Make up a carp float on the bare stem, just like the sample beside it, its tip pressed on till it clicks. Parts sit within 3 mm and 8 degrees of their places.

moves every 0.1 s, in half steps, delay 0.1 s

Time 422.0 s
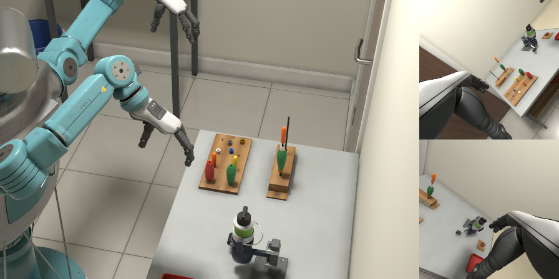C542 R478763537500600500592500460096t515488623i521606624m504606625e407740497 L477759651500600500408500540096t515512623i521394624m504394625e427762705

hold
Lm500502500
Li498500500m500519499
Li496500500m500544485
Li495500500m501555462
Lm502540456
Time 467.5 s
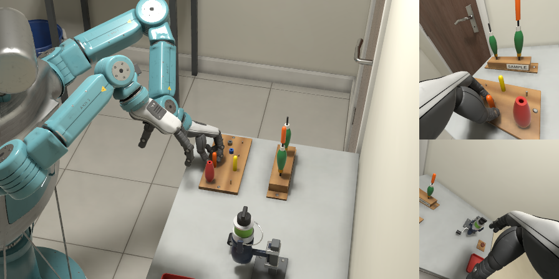C542 R478763537500600500592500460096t515488623i521606624m504606625e407740497 L505836608525591466420500440002t515466625i516440626m506457574e462759671

Lt500498499i500502499
Lt501492497i501507497m500500499
Lt501486495i502513495m500500497
Lt502482494i503516494
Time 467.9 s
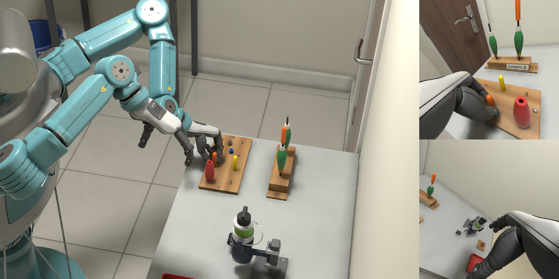C542 R478763537500600500592500460096t515488623i521606624m504606625e407740497 L505836608525591466420500440000t515464624i516442625m506456574e462759671

Lm500500497
Lt501486495i502513495m500500497
Lt501492497i501508497m500500497
Lt500493498i500506498m500500497
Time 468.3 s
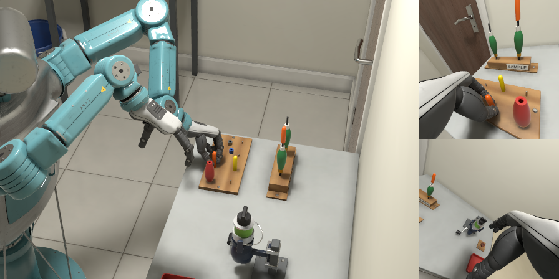C542 R478763537500600500592500460096t515488623i521606624m504606625e407740497 L505836608525591466420500440000t516463624i516442625m506456570e462759671

Lm500500497
L500498500m500500497
L500488500m500500497
L500474500
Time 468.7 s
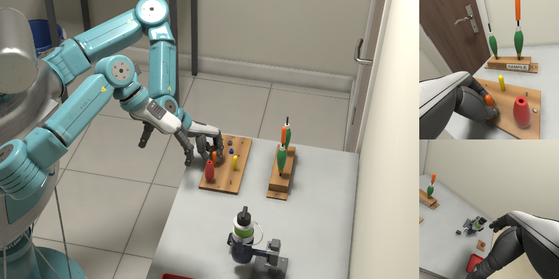C542 R478763537500600500592500460096t515488623i521606624m504606625e407740497 L505836608525591467420500440000t515464624i516442625m506456566e462758671

L508456503t501492497m500500497
L519444505
L543434511
L565428518
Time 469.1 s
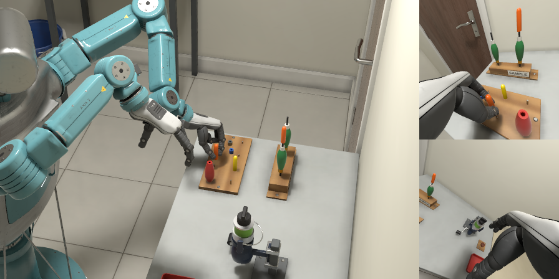C542 R477763537500600500592500460096t515488623i521606624m504606625e407740497 L508826608525591466420500441000t515464624i516442625m506456563e458754675

L580428523
L584432523
L587434525
L588436524
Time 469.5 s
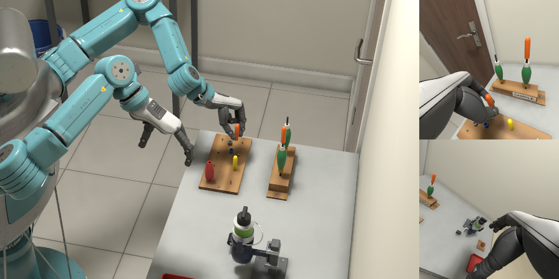C542 R478763537500600500592500460096t515488623i521606624m504606625e407740497 L525811613525591466420500440000t515464624i516442625m506456563e456750675

L590442523499500498500i501508498m500499500
L588446522
L580454519t502490497i502510497
L568464515t502489497i502512496
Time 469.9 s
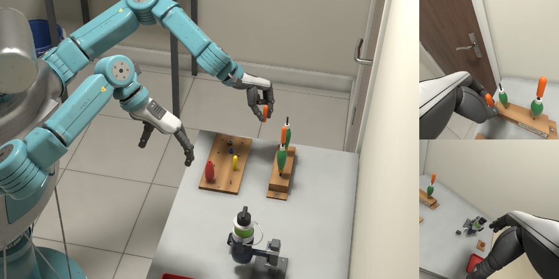C542 R478763537500600500592500460096t515488623i521606624m504606625e407740497 L544799618525591466420500441000t515464624i516442626m506455563e459748669

L549478509t502487496i502513495
L529488504t502489497i502511496
L513496501t501493498i501507498
hold
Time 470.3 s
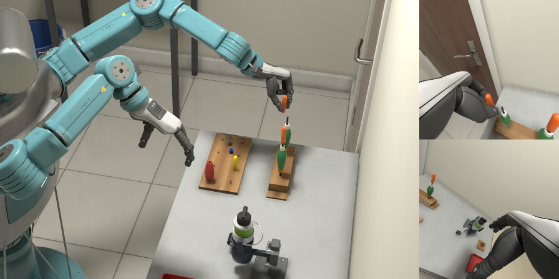C542 R478763537500600500592500460096t515488623i521606624m504606625e407740497 L553795619525591466420500441000t516464624i516442625m506455563e461749664

hold
hold
L501500497
L502500495502500499500
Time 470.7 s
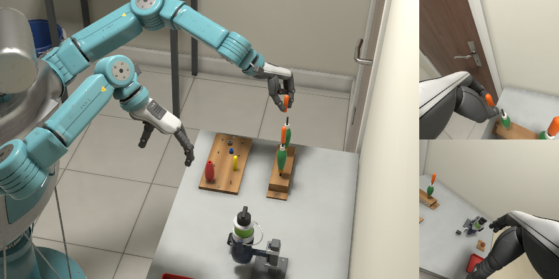C542 R478763537500600500592500460096t515488623i521606624m504606625e407740497 L553795619525591466420500441000t516464624i516442626m506455563e461749664

L503500490504500499500
L503502490503500497500
L503502490503500497500
L505502490504500499500
